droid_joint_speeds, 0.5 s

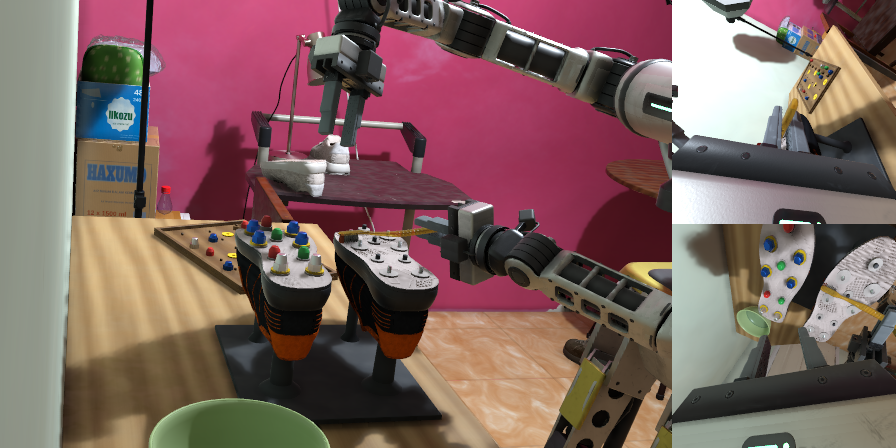R joints 104 16 -94 55 -66 72 -86, 604 -31 1136, 18 43 -88, -79 -47 -39, 40. L joints 32 32 -59 107 -102 13 -114, 440 -62 993, 41 -91 -8, -20 0 -98, 8. Torso joints 460. Base. Camera 920 1096 1350, -27 -92 -28, -96 24 12

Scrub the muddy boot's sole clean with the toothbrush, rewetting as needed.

[0.00, 0.01, 0.00, 0.01, 0.00, 0.00, 0.01, 0.64, 0.07, 0.02, -0.09, -0.01, -0.01, -0.07, 0.06, 1.00, 0.000, 0.000, 0.000, 0.000]
